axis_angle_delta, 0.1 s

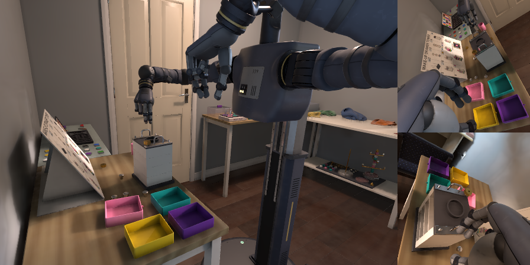R 447 -257 237, 0 1 -100, 31 95 1, 32, tips 15 23 124, 24 70 125, 6 71 125, -10 40 66, -21 39 60. L 420 249 398, 0 0 -100, -34 94 0, 26, tips 15 -26 124, 24 -67 125, 6 -67 125, -10 -40 66, -21 -39 60. Base. Camera 649 680 437, -41 -87 -26, -91 42 3

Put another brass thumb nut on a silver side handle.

right position: -0.5 -2.4 -4.5; rotation: -0.71 0.70 -0.03 0.2; gripper: 3.2; thumb: 0.0 0.0 0.0; index: 0.0 0.0 0.0; ring: 0.0 0.0 0.0; little: 0.0 0.0 -0.1
left position: 0.0 0.0 0.0; thumb: 0.0 0.0 0.0; index: 0.0 0.0 0.0; middle: 0.0 -0.1 0.0; ring: 0.0 0.0 0.0; little: 0.0 0.0 0.0
base: 0.0 0.0 0.0
